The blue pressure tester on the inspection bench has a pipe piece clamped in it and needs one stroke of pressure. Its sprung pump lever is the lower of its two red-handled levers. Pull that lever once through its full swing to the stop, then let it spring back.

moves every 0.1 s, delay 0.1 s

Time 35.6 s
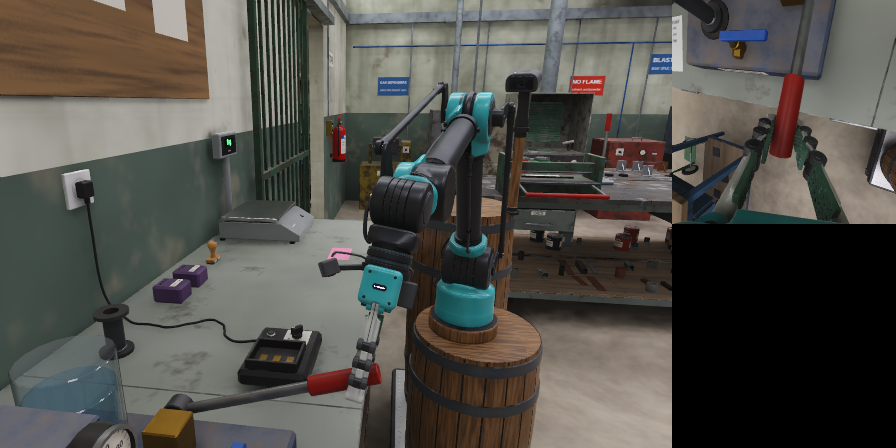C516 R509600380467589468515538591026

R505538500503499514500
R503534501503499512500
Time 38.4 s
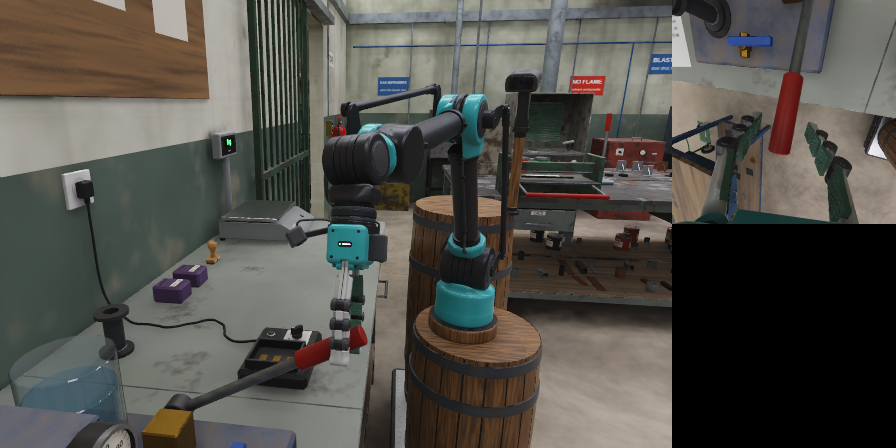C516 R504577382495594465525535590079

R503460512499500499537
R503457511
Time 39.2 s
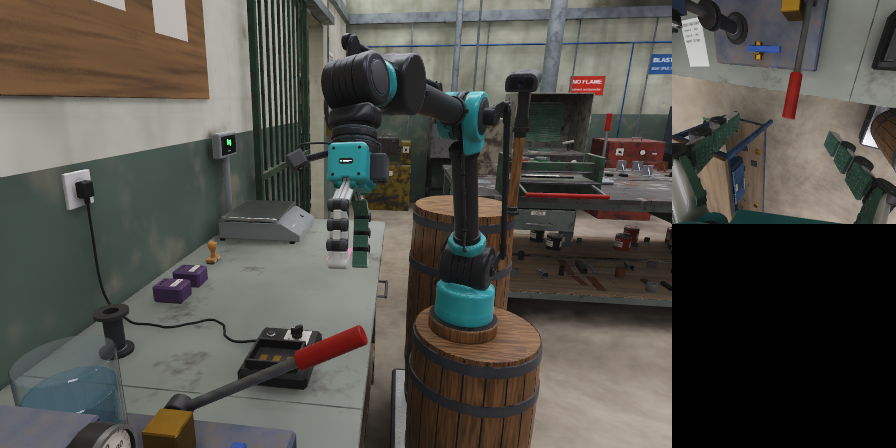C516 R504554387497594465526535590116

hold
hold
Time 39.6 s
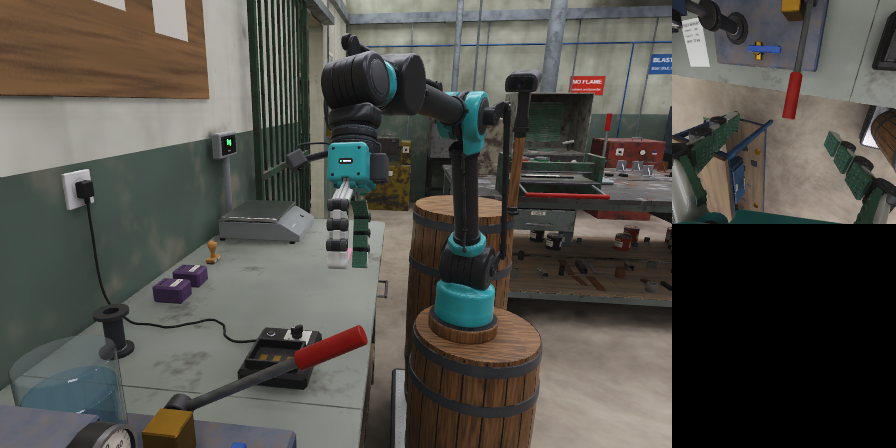C516 R504554387497594465526535590116

hold
hold
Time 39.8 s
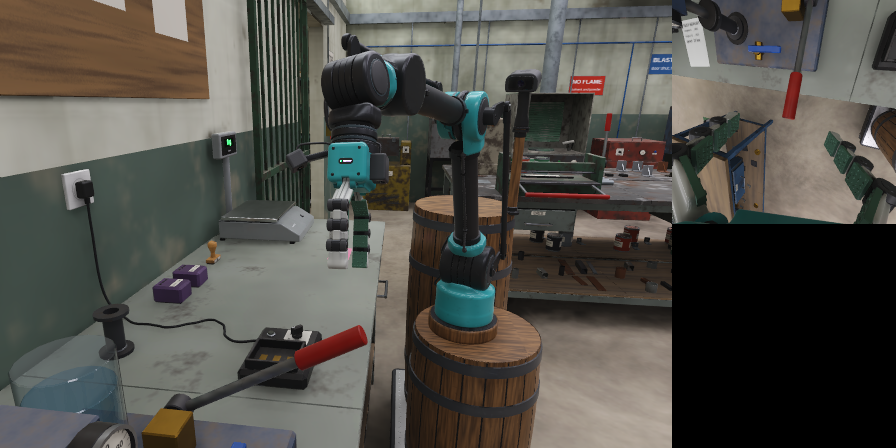C516 R504554387497594465526535590116

hold
hold
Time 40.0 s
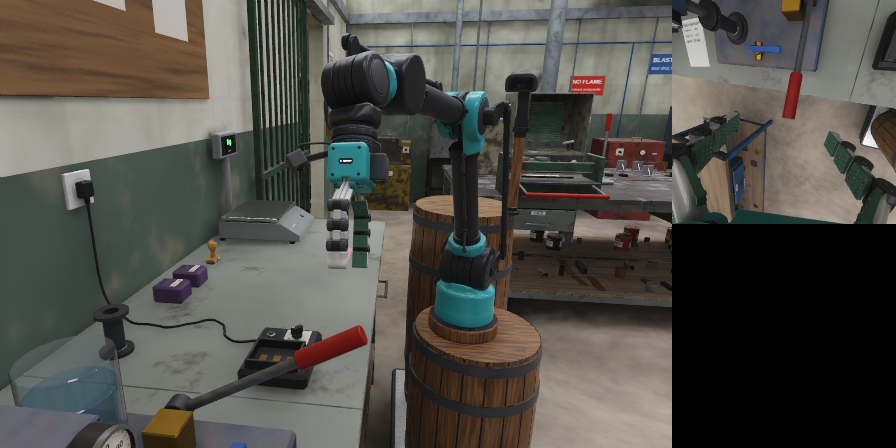C516 R504554387497594465526535590116

done
